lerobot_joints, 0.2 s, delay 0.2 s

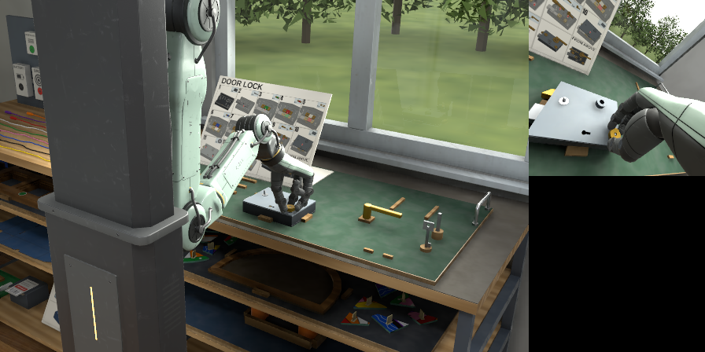R joints -6 -11 126 -18 -81 28, 485 -1 65, 1 0 -100, 91 -41 1, 14, tips 18 37 148, 32 68 150, 7 72 150, -13 52 67. Torso joints 731. Base. Camera -800 -758 735, 78 51 -37, 55 -83 1
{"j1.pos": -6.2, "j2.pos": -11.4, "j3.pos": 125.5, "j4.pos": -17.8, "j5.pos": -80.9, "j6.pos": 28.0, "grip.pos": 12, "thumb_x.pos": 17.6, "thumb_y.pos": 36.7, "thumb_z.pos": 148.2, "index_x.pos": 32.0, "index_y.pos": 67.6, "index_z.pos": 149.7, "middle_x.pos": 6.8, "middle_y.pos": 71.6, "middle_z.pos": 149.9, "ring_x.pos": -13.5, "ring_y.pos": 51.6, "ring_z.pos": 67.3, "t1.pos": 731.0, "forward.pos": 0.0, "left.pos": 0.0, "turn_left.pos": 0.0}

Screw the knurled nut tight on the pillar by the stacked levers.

{"j1.pos": -10.0, "j2.pos": -9.6, "j3.pos": 124.2, "j4.pos": -25.0, "j5.pos": -86.5, "j6.pos": 39.8, "grip.pos": 0, "thumb_x.pos": 29.1, "thumb_y.pos": 61.5, "thumb_z.pos": 139.6, "index_x.pos": 27.8, "index_y.pos": 53.2, "index_z.pos": 143.9, "middle_x.pos": 6.8, "middle_y.pos": 56.6, "middle_z.pos": 142.9, "ring_x.pos": -13.4, "ring_y.pos": 50.8, "ring_z.pos": 67.6, "t1.pos": 731.1, "forward.pos": 0.0, "left.pos": 0.0, "turn_left.pos": 0.0}
